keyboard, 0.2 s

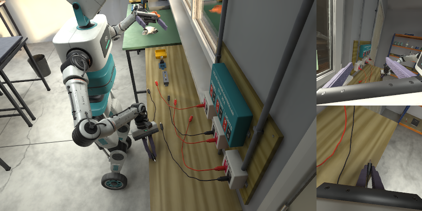R -101 928 623, 19 89 -42, -91 0 -42, 16. L -55 492 1199, 39 7 -92, -87 -32 -39, 128. Base. Camera 948, -5 68 73, 100 7 0

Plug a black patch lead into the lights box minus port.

R> d5 r28 w12 q5 x16
